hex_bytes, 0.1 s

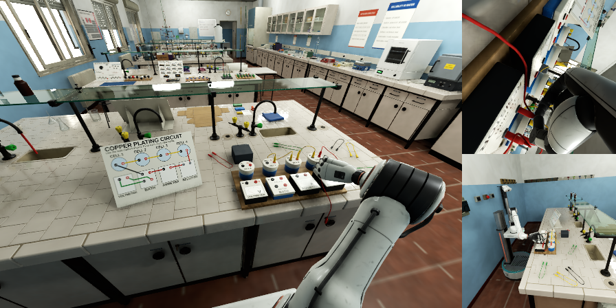R 492 588 711, 15 31 94, -99 5 15, 0, tips 25 57 155, 27 74 157, 9 62 92, -14 58 82, -31 58 74. Base. Camera 1599, 0 58 81, 100 0 0

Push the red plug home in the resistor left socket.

81280080A800800800FFF8008008008008008008008008008058127F9800800800800800800
